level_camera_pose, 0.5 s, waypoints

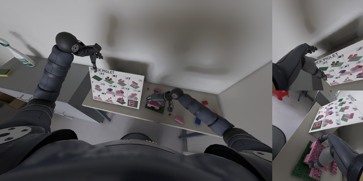R 145 675 288, 1 100 0, -94 1 34, 90, tips 15 -5 124, 24 100 125, 7 100 125, -10 43 56, -22 42 51. L -237 397 441, 0 100 0, -9 0 -100, 96, tips 15 12 123, 21 -106 124, 4 -106 125, -13 -107 122, -28 -104 102. Base. Camera 1508, 0 85 52, 100 0 0
R536669322501600500406501534090t500500500i500500500m500500500r500500500l500500500 L441599360500600500491500400096t500500500i500500500m500500500r500500500l500500500 B500500500

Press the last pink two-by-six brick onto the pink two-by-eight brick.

R536671322501600500406501534074t503553493i499472501m499476499r500500501l501499501
